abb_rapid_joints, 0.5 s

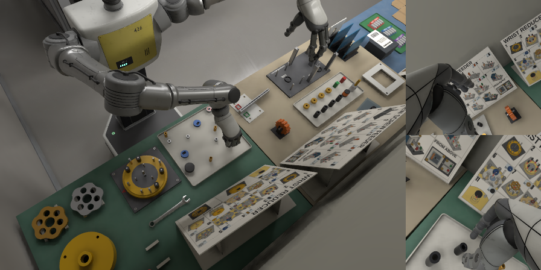R joints 111 18 -101 82 -105 65 -82, 613 131 62, 0 0 -100, 100 -6 0, 16, tips 15 28 134, 17 74 136, 7 47 80, -11 43 71. L joints 80 83 -34 110 88 -98 46, 591 382 405, 0 0 -100, -100 0 0, 104, tips 9 10 133, 25 -112 135, 7 -113 135, -11 -113 131. Torso joints 645. Base. Camera 915 -279 1025, -35 31 -88, 60 80 4
T_ROB_R: MoveAbsJ [110.8,18.1,-101.2,81.9,-105.0,65.0,-82.3], vmax, fine, tool0;
T_ROB_R: g_MoveTo 15.9;
T_ROB_R: Set_thumb [14.8,27.9,134.2];
T_ROB_R: Set_index [16.6,73.5,135.8];
T_ROB_R: Set_middle [6.8,46.5,80.0];
T_ROB_R: Set_ring [-10.6,43.2,70.8];
T_ROB_L: MoveAbsJ [80.1,83.1,-33.8,109.8,87.8,-97.8,45.7], vmax, fine, tool0;
T_ROB_L: g_MoveTo 103.7;
T_ROB_L: Set_thumb [8.8,9.9,133.1];
T_ROB_L: Set_index [24.9,-112.5,134.8];
T_ROB_L: Set_middle [6.5,-112.6,135.3];
T_ROB_L: Set_ring [-11.3,-113.2,131.3];
Set_torso [644.9];
Set_base [0.0,0.0,0.0];

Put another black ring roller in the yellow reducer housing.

T_ROB_R: MoveAbsJ [109.5,16.8,-101.9,80.3,-105.8,64.5,-81.9], vmax, fine, tool0;
T_ROB_R: g_MoveTo 16.1;
T_ROB_R: Set_thumb [15.3,27.6,134.2];
T_ROB_R: Set_index [16.5,73.5,135.8];
T_ROB_R: Set_middle [6.9,46.3,79.4];
T_ROB_R: Set_ring [-10.6,43.0,70.1];
T_ROB_L: MoveAbsJ [80.0,83.1,-33.8,109.7,87.7,-97.8,45.7], vmax, fine, tool0;
Set_base [0.0,-0.1,0.0];
